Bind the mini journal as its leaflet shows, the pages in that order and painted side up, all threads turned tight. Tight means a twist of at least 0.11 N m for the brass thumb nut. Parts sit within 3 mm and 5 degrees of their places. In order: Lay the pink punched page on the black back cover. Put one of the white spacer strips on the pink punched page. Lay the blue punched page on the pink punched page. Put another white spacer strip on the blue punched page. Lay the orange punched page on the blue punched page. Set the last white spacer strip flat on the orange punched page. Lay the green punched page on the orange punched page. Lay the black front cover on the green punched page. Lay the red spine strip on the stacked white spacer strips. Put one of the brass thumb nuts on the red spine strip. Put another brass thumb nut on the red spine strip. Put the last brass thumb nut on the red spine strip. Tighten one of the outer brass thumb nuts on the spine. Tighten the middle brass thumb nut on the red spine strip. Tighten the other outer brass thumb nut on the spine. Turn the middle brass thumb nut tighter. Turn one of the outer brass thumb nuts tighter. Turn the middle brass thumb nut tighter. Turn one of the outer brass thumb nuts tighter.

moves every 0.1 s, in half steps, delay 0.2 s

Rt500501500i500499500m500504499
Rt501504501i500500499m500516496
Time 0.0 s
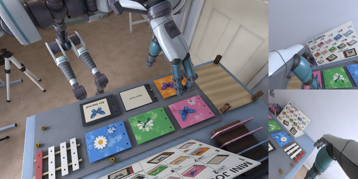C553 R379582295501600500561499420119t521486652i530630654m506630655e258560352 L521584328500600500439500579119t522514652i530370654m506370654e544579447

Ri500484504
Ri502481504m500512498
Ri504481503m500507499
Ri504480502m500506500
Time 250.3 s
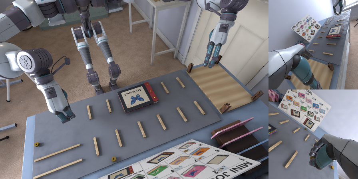C553 R427640327500600500540500408007t521543654i534571655m509569655e303598375 L594626401500600500533500594119t522514652i530370654m506370654e584597532

R609500527501478498500
R608498526501480498500
R607500528498480499500e586504468
R608500526498478499500e586498471
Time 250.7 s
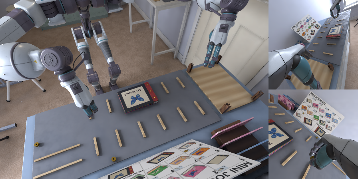C553 R450640332500600500553500415007t521543654i534571655m509569655e321600365 L594627401500600500533500594119t522514652i530370654m506370654e584597532

R608498526501478498500t502508498i499495498m499496497
R607502528501480498500
R608500526499480497500e593506483
R608500526498478499500e595502487
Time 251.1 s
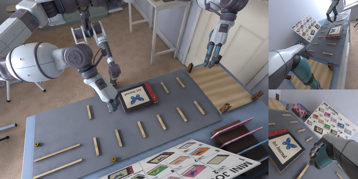C553 R472640338499600500566501425007t521543654i534571655m509569655e340600359 L594627401500600500533500594119t522514652i530370654m506370654e584597532

R607500528498478499500e598500490
R608500529499480497500e593500494
R608500526499480497500e595500498
R606500525499480497500e594502503
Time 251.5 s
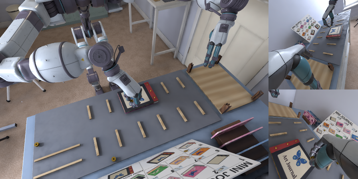C553 R495640344499600500577501436006t521542654i534571655m509568653e360601356 L594626401500600500533500594119t522514652i530370654m506370654e584597532

R593504523498482499500e583504505
R576508519499484497500e568504507
R546516511e537510505
R518522502
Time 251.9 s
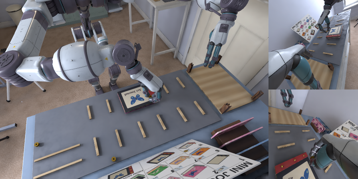C553 R517640349500600500585501447006t521542654i534571655m509568653e380601356 L594627401500600500533500594119t522514652i530370654m506370654e584597532

R501518498500500500500
hold
Rt501508498m500497499
hold
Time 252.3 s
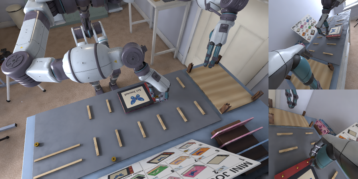C553 R523644350500600500587500451006t521542654i534571655m509568653e386603357 L594627401500600500533500594119t522514652i530370654m506370654e584597532

hold
hold
hold
hold
